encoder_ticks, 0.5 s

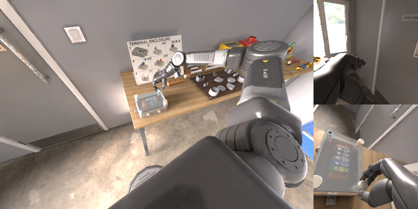R joints 106 67 -122 93 122 -43 -45, 475 -328 90, -1 0 -100, 59 81 -1, 16, tips 14 32 124, 24 64 126, 6 62 125, -10 43 56, -22 42 51. L joints 76 122 -30 139 76 -71 102, 294 444 448, 74 -9 -66, -40 -86 -33, 96, tips 15 12 123, 21 -106 124, 4 -106 125, -13 -107 122, -28 -104 102. Torso joints 346. Base. Head -32 50. Camera 59 -40 552, 53 -34 -78, -54 -84 1
3258,2807,658,3104,3438,1561,1532,16,14,32,124,24,64,126,6,62,125,-10,43,56,-22,42,51,2918,3431,1711,3630,2909,1235,3207,96,15,12,123,21,-106,124,4,-106,125,-13,-107,122,-28,-104,102,346,0,0,2048,1680,2622

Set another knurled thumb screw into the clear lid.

3280,2855,642,3274,2902,1623,2333,1,17,45,121,22,56,123,6,55,123,-10,43,56,-21,42,51,2919,3433,1706,3633,2906,1239,3209,96,15,12,123,21,-106,124,4,-106,125,-13,-107,122,-28,-104,102,347,0,0,2048,1680,2622
